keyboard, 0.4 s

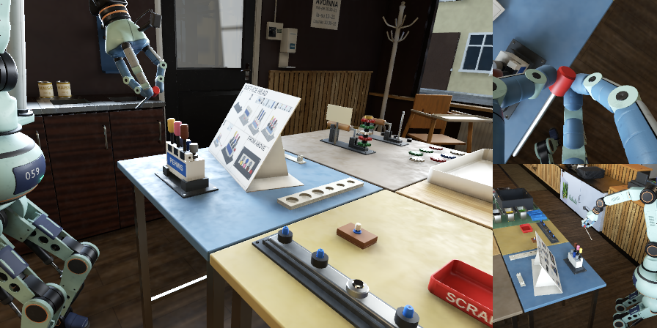R -214 88 721, 42 89 -18, -72 21 -67, 8, tips 0 -26 146, 5 1 147, -5 1 147. Base. Camera 378, 1 33 94, 100 -4 0

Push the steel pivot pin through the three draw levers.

> z18 B 9 -20 2.9
